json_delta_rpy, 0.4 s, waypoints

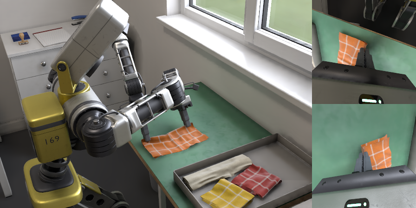R 484 42 24, 11 -41 -91, 4 -91 42, 2. L 295 33 24, 2 -41 -91, -4 91 -41, 3. Base. Camera -151 -1078 875, 35 79 -50, 90 -43 -5

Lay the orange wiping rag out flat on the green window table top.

{"right": {"position": {"x": -0.3, "y": 6.9, "z": -4.4}, "rotation": {"roll": -0.2, "pitch": -0.1, "yaw": 0.1}, "grip": 0.00}, "left": {"position": {"x": -0.6, "y": 7.4, "z": -4.9}, "rotation": {"roll": 0.0, "pitch": -0.1, "yaw": 0.1}, "grip": 0.05}, "base": {"forward": 0.5, "left": 0.0, "turn_left": 0.0}}
